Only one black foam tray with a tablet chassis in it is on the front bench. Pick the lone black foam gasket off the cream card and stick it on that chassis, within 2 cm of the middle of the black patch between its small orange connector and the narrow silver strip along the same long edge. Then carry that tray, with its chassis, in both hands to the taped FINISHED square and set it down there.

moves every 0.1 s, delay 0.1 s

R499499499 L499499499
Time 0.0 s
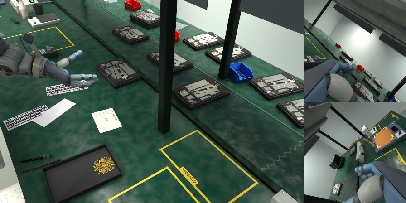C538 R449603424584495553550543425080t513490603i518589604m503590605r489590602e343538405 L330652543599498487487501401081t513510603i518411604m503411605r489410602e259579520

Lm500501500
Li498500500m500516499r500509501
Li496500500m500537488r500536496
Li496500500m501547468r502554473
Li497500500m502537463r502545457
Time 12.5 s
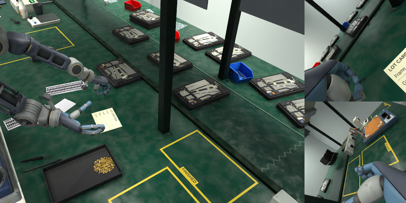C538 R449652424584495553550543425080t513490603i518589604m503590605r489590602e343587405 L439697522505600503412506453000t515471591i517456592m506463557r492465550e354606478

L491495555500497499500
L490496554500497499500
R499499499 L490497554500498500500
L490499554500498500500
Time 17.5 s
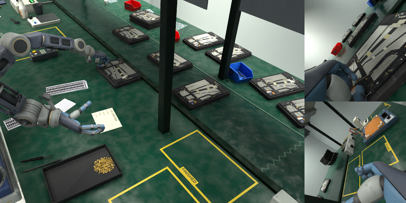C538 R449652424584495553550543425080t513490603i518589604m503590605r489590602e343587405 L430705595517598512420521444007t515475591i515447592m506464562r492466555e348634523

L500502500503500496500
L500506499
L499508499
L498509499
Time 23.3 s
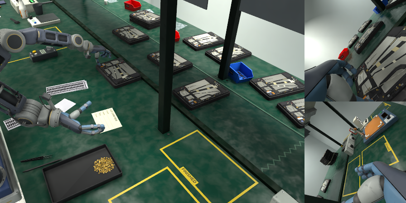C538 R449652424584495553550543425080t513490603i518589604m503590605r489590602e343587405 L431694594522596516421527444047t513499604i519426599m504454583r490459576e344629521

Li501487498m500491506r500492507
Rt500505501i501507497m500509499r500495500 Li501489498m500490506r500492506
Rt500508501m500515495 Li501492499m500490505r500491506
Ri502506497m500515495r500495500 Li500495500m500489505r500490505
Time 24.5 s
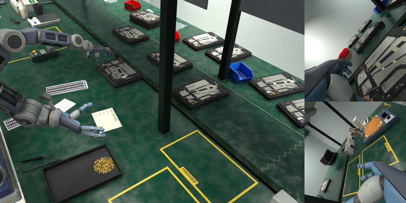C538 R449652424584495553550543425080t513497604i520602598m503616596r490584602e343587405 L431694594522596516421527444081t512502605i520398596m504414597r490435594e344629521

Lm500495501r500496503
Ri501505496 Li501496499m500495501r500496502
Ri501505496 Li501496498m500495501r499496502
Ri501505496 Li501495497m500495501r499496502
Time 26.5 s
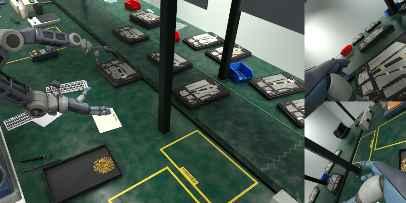C538 R445657458557501582573546449080t512497604i521610592m503617596r490584602e350588405 L430693596533594505431528434081t512503605i521389591m504383596r490417602e341630524

R489507549500483501500 L497498503493496494500
R488508549499484501500 L497497502492495493500
R489509550498484499500 L497497503492494492500
R491510549497485498500 L498497503491494492500
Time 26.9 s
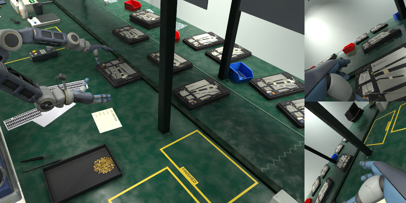C538 R439661483532503595584545470080t512497604i521610592m503617596r490584602e363590408 L430693597543590497440526425081t512504605i521389591m504382595r490417602e337631527

R495512549495487497500 L497497504490494491500
R499514549493490495500 L496497504489493490500
R504517548492493494500 L496497504489492490500
R508518546491495493500 L497497504488492489500
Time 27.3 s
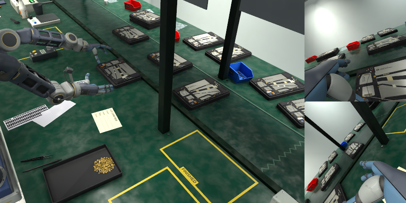C538 R438666502518509598590539480080t513497604i521610592m503617596r490584602e373594413 L429692599554583489450522417081t512504605i521389591m504382595r490417602e334633529

R512518544489497493500 L496497504488492489500
R515517543488499493500 L496497504488492489500
R517516542488499493500 L497497504488492489500
R518516542489500493500 L496498505488492489500
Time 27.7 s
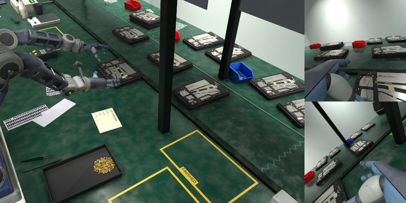C538 R444675521516523596594526478080t513497604i521610592m503617596r490584602e383603427 L428691600568571483463513408081t512504605i521389591m504382595r490417602e330635532

R518516543490500494500 L496497504488492489500
R517516545490500495500 L496497504488492489500
R518516545492500496500 L497498503488492489500
R519516544494501496500 L497499503489493490500
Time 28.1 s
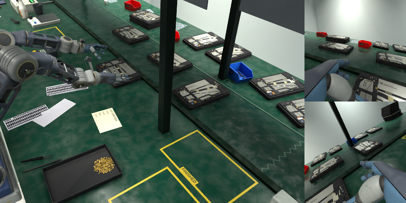C538 R453684543518537591596514475080t513497604i521610592m503617596r490584602e386617449 L427689603582553480477499403081t512504605i521389591m504382595r490417602e323639537

R517518536495501497500 L497504502491494491500
R509521527496499498500 L497511502493495494500
R504521516497499499500 L498515500496497496500
R501517508499499500500 L500513499
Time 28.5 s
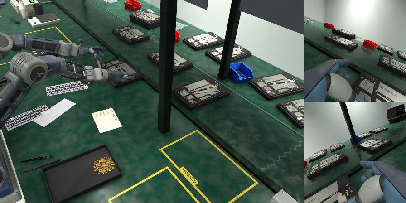C538 R458693555518542589596510475080t513497604i521611592m503617596r490584602e387629461 L427693604588543481484491402081t512504605i521389591m504382595r490417602e318646541

R500510502 L499509500
L500503499500500500500
hold
hold
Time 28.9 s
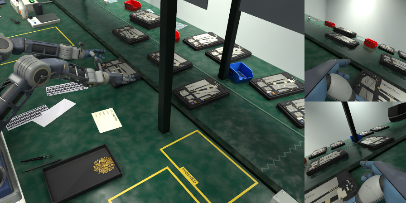C538 R458696556518542589596510476080t513497604i521611592m503617596r490584602e388632462 L427696604589543482484490402081t512504605i521389591m504382595r490417602e317649542

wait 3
L501499498
R500498498
hold
R500499499
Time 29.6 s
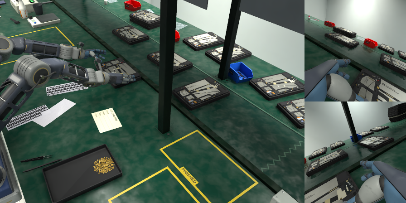C538 R458696556518542589596510476080t513497604i521611591m503617596r490584602e388631462 L427696604589543482484490402081t512504605i521389591m504382595r490417602e318649542

Ri500501499
R500500500
R500506501499500500500 L500505499
R501514503498500499500 L501513500501501501500
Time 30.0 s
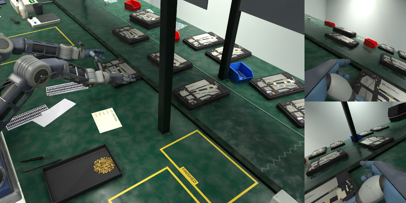C538 R458697556518543589596510476080t513497604i521610592m503617596r490584602e388632462 L427697604589543482484490402081t512504605i521389591m504382595r490417602e318650542

R500517505498499499500t500499500 L502516499502501501500
R499516505499499499500 L504515497502501501500
R497509506 L504509495
R495503506499500499500 L504503493
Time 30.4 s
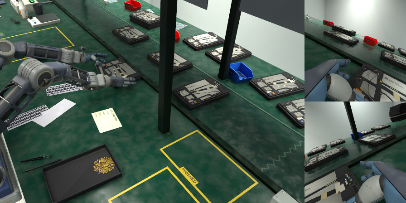C538 R458704559518544588597508476080t513496604i521610592m503617596r490584602e389638465 L429703603588544481483492402081t512504605i521389591m504382595r490417602e318656544

R495499506 L504500492501500500500
R495499506 L504499493
R495499506500499500500 L503498493
R494497506 L504497492501501501500
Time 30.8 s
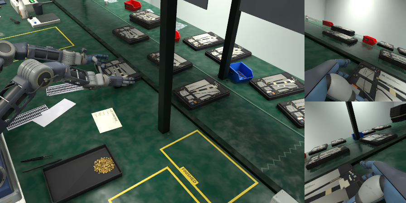C538 R456704561518545587597507476080t513496604i521611592m503617596r489585602e388638467 L430704601588545482483493402081t512504605i521389591m504382595r489415602e317657544

R494493506499499499500r501496501 L505493492r500504501
R495488506r501492502 L505488492r501508502
R495484506499499499500r503486502 L505485492501502500500r503512503
R494483505 L505484492
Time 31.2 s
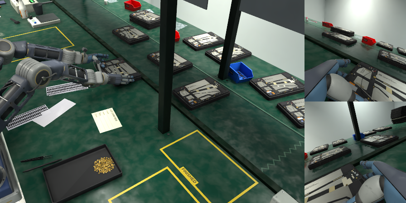C538 R455701563518546587597506476080t513495604i521611592m503617596r488589601e386638468 L431701599587546483483494402081t512504605i521389591m504382595r487411601e318654543

R495484505500498499500t499496499 L504484492501502500500t499503499
R495486504t496496499 L505485493
R495491504t501496499 L505490494t499503499
Rt506497500
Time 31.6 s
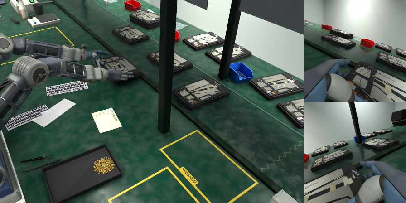C538 R455696563519547586597504477080t512493604i521611592m503617596r488588601e383635468 L431696598587547483483496402081t512506604i521389591m504382595r488411601e319649542

R496497503 Lt500499500r503513502
Lt500501500
Rt494500499 Lt502502500
Rt491501499 Lt503502500
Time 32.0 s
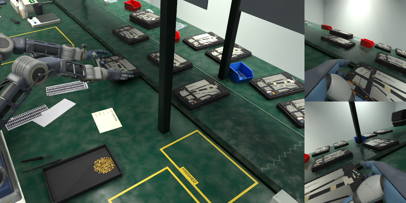C538 R455696563518547586597504477080t517490604i521611592m503617596r488586601e383635468 L431695598587547483483496402081t513507604i521389591m504382595r488413602e319648541

Rt491501499 Lt504501499r503510502
Rt496501500 Lt501500500r503510502
R497497500t505499500 L502498492t494499499
R497497493 L502498486t492499500
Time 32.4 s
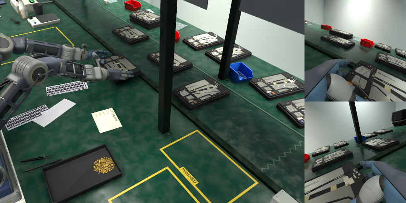C538 R455696563518547586597504477080t510491603i521611591m503617596r489585602e383635468 L432695598586547483483496402081t516508604i521389591m504382595r489414602e319648541

R497497483t507499500 L502498477t493499499
R498497473t503500500 L503497467t499500500r502510501
R498496464t495500500 L503497458t504501500
R497495455t492501500 L502496449t503500500
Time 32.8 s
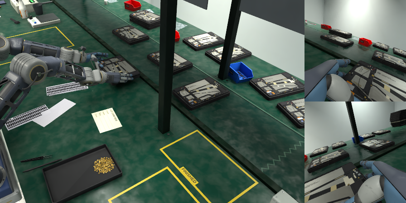C538 R455695554518547586597504477080t517490603i521611591m503617596r489584602e385630463 L432695588587547483483495402081t510507603i521389591m504382595r489415602e315648542

R496495450t492501500 L502495444t502500500r502508501e486502502
R496495449t496501500 L502495443500501500500t503500500e491503502
R497496449t503500500 L502496443t498500500e496501501
R498496448500500500500t507499500 L502496442t495500500
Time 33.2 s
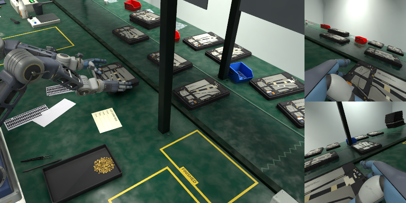C538 R454694530518547586597504477080t511491603i521611591m503617596r489583602e389616445 L432694564586547483483495402081t514508603i521389591m504382595r489416602e308649543

R497496448 L502496442t493499500
R497495448t506499500 L502496443t497500500r502508501
R498495448t496500500 L502497443t505500500e513499498
R499496448t492501500 L502497443e517499497
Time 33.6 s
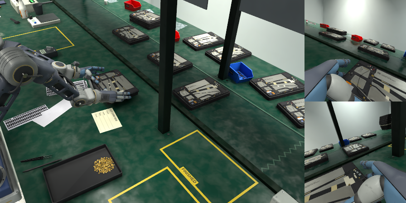C538 R454693510519547586597504476080t518490603i521611591m503617596r489582602e390610435 L432693544586547483483496402081t509508603i521389591m504382595r489416602e310647543

R500496448t491501500 L503497443r502508501e522498496
R502496448 L506496443t503501500e528497494
R505497449501500500500t499500500 L508496443t497500500e533497492
R507497449t503500500 L510497444t493499500e537497490
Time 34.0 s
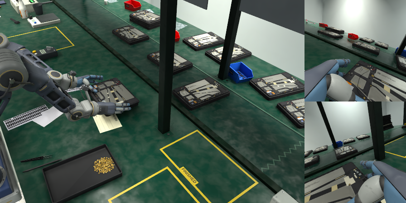C538 R455692487519547586597504476080t510490603i521611591m503617596r489582602e390605421 L433693522586547483483495402081t516508603i521389591m504382595r489417602e318646541

R510496450500500500500t506499500 L513497445500502499500t492499500e540498488
R512497450500501500500t508499500 L515497445500503499500e542499485
R515498451t499500500 L517498446500503500500t501500500e543501482
R518498452501501500500t493501500 L520498447500503500500t507501500e543502481
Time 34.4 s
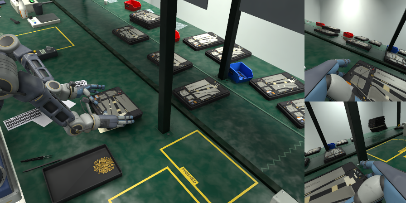C538 R461692466521547586596505474080t516490603i521611591m503617596r489582602e390603408 L438692500586547481481496402081t509508603i521389591m504382595r489417602e334645536

R520497453500501500500t491501499 L522498449499504500500t506501500e543503477
R522497454500502500500t494501499 L523498450500504499500e542503475
R524498455t498501500 L525498451500504499500t499500500e541505472
R526499456501502500500t506500500 L527498451500504500500t494499500e539506471
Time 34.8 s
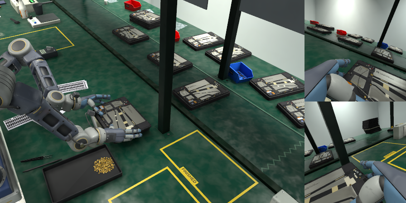C538 R472691443523547585596505471080t508490603i521611591m503617596r489582602e392604393 L449692477585547477476496403081t515508603i521389591m504382595r489418603e355647524

R527499457500502499500 L528499452500504500500t493499500e537507469
R528498457500502499500t507500500 L529499453500504499500e535508468
R528498457500502500500t499500500 L529499454500504499500t500500499e532508467
R528498458500503500500t494501500 L528498454500505500500t507501500e529508467
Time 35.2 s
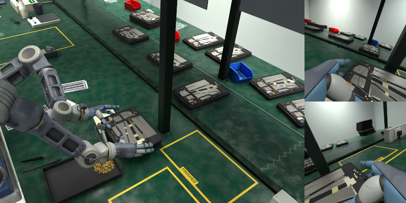C538 R483691427526547584595505468080t515490603i521611591m503617596r489581602e394607386 L459692460584547473472496404081t510508603i521389591m504382595r489418603e367649514

R528498458t491501500 L528499453500505500500e528510465
R528498458501502500500 L528499453499504499500t504501500
R529499458501503500500t501500500 L529498454500504499500t499499500
R530499460500503499500t508500500 L530498456500505499500t494499500
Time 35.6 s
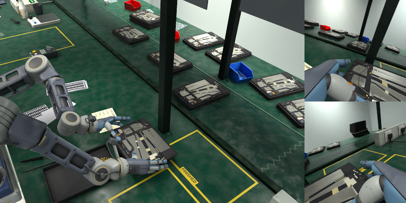C538 R495692408529547583593505464080t508491603i521611591m503617596r489581602e398613375 L471692441583547469467495406081t516509603i521389591m504382595r489419603e378652499

R532499463500502499500 L532499459500505500500t492499500e519513462
R535500466500503500500t504499500 L534500462500506500500e518516462
R538500473500504500500t496500500 L537500468500506499500t501500500e514515465
R542501481500504499500t492501500 L540501477499507499500t507500500e512515468
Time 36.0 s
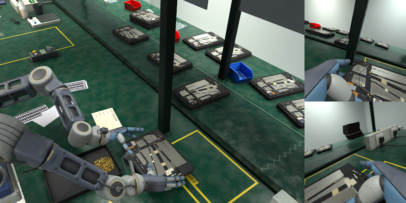C538 R512692391534547581591505459080t515490603i521611591m503617596r490581602e405625368 L487693424580548463460495408081t510508603i521389591m504382595r489419603e388658480

R544502492500504499500t492501500 L542502488499507499500t506500500e509516473
R543503504500504500500 L541504500500508499500t505501500e507517480
R542503515501504500500t501500500 L539504510500508499500t498500500e506517484
R540504521501504499500t508500500 L538504516500507499500t493499500e504518484
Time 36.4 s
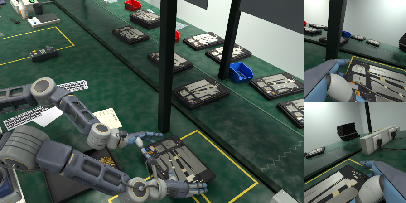C538 R531694391539547579588505454080t508490603i521611591m503617596r490581602e416638373 L505695423576547455451495413081t517508603i521389591m504382595r489419603e391665471

R537505522500504499500 L534505518500507499500t491499500
R532506520500503500500t505499500 L529506516499506499500
R524508517501503500500t496500500 L522509513499504499500t500500499
R514512511503502500500t492501500 L513512507498502499500t507500500
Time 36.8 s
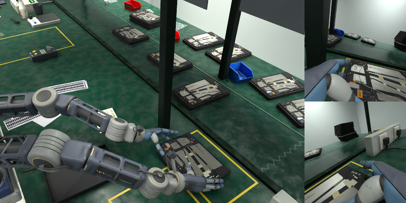C538 R544697397542547577586505450080t516490603i521611591m503617596r490581602e423650382 L516698429572547449445494416081t509508603i521389591m504382595r489420603e392671465

R506513506503502500500t491501500 L506512502497501499500t506501500
R502511503502501500500 L502511499498500499500t503500500
R500506503502500500500 L500507499t496499500
Lt493499500
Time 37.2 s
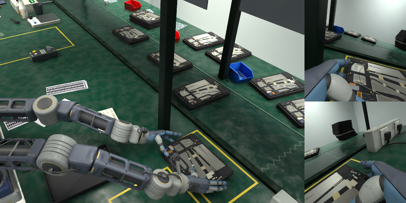C538 R547703399544545578585507448080t506491603i521611591m503617596r490581602e426658385 L519703431573545448445493417081t515508603i521389591m504382595r490420603e393676459

L498500498t493499500
R498498503 L498500498499501500500
hold
hold
